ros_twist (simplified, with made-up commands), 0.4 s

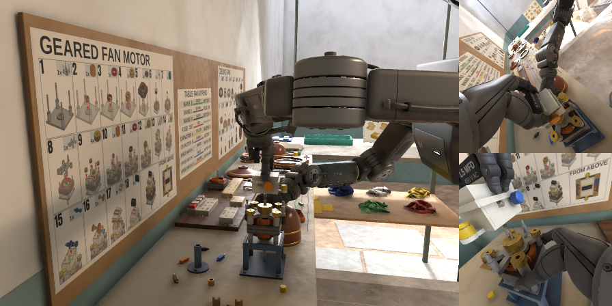R 476 -61 112, 0 83 -55, 100 0 1, 78, tips 16 -6 105, 21 88 105, 7 82 105, -9 36 47, -19 35 43. L 475 -33 240, 0 -4 -100, 1 100 -4, 36, tips 14 -15 105, 20 -64 105, 6 -64 105, -9 -35 47, -18 -35 43. Camera 385 840 453, 20 -96 -18, -98 -20 0

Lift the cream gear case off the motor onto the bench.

right_twist: {linear: {x: 0.000, y: 0.000, z: 0.000}, angular: {x: 0.00, y: 0.00, z: 0.00}}
right_gripper: {position: 0.063}
right_thumb: {thumb_x: 0.000, thumb_y: 0.000, thumb_z: 0.000}
right_index: {index_x: 0.000, index_y: 0.000, index_z: 0.000}
right_middle: {middle_x: 0.000, middle_y: 0.000, middle_z: 0.000}
right_ring: {ring_x: 0.000, ring_y: 0.000, ring_z: 0.000}
right_little: {little_x: 0.000, little_y: 0.000, little_z: 0.000}
left_twist: {linear: {x: 0.053, y: 0.064, z: 0.013}, angular: {x: 0.01, y: 0.00, z: 0.11}}
left_gripper: {position: 0.021}
left_thumb: {thumb_x: -0.003, thumb_y: 0.023, thumb_z: 0.013}
left_index: {index_x: 0.001, index_y: -0.013, index_z: 0.005}
left_middle: {middle_x: 0.001, middle_y: -0.010, middle_z: 0.006}
left_ring: {ring_x: 0.000, ring_y: 0.000, ring_z: 0.000}
left_little: {little_x: 0.000, little_y: 0.000, little_z: 0.000}
